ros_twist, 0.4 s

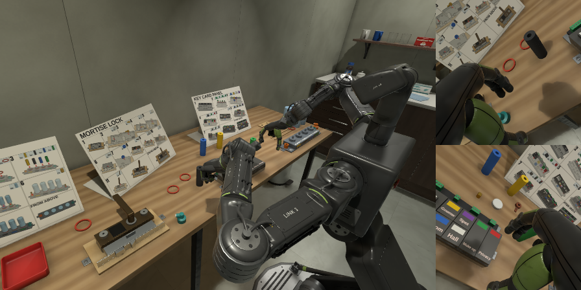R 414 -96 175, -1 0 -100, 100 0 -1, 75, tips 15 2 124, 23 92 126, 6 92 125, -10 40 66, -21 39 59. L 379 294 164, 0 -1 -100, -100 1 0, 60, tips 15 -9 124, 23 -85 125, 6 -84 125, -10 -40 66, -21 -40 59. Base. Camera -62 779 703, 59 -64 -50, -71 -70 7

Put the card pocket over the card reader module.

right_twist: {linear: {x: -0.061, y: -0.202, z: 0.078}, angular: {x: 0.01, y: -0.01, z: 0.00}}
right_gripper: {position: 0.075}
right_thumb: {thumb_x: 0.000, thumb_y: 0.000, thumb_z: 0.000}
right_index: {index_x: 0.000, index_y: 0.000, index_z: 0.000}
right_middle: {middle_x: 0.000, middle_y: 0.000, middle_z: 0.000}
right_ring: {ring_x: 0.000, ring_y: 0.000, ring_z: 0.000}
right_little: {little_x: 0.000, little_y: 0.000, little_z: 0.000}
left_twist: {linear: {x: 0.000, y: 0.000, z: 0.000}, angular: {x: 0.00, y: 0.00, z: 0.00}}
left_gripper: {position: 0.060}
left_thumb: {thumb_x: 0.000, thumb_y: 0.000, thumb_z: 0.000}
left_index: {index_x: 0.000, index_y: 0.000, index_z: 0.000}
left_middle: {middle_x: 0.000, middle_y: 0.000, middle_z: 0.000}
left_ring: {ring_x: 0.000, ring_y: 0.000, ring_z: 0.000}
left_little: {little_x: 0.000, little_y: 0.000, little_z: 0.000}
cmd_vel: {linear: {x: 0.000, y: 0.000}, angular: {z: 0.000}}
